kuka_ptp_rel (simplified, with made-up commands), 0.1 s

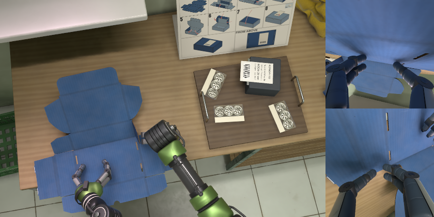R joints -25 12 79 -17 -90 -58, 545 1 41, 21 42 -88, 3 90 43, 14, tips 0 -16 146, 12 15 147, -12 15 147. L joints -12 -20 95 -61 -50 -28, 484 213 21, 79 -13 -60, 8 99 -11, 60, tips 0 39 145, 12 -38 146, -12 -38 147. Torso joints 691. Base. Camera 280 0 1354, 27 -4 -96, -17 -98 0

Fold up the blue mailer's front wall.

R: PTP_REL {A1 2.45, A2 -2.64, A3 4.73, A4 5.22, A5 -3.17, A6 1.05}
R: GRIP(19.9)
R: SET_thumb({thumb_x 0.0, thumb_y -3.5, thumb_z -0.5})
R: SET_index({index_x 0.0, index_y 3.8, index_z 0.6})
R: SET_middle({middle_x 0.0, middle_y 4.1, middle_z 0.0})
L: PTP_REL {A1 0.02, A2 0.88, A3 0.75, A4 2.88, A5 -2.42, A6 -5.10}
L: GRIP(63.6)
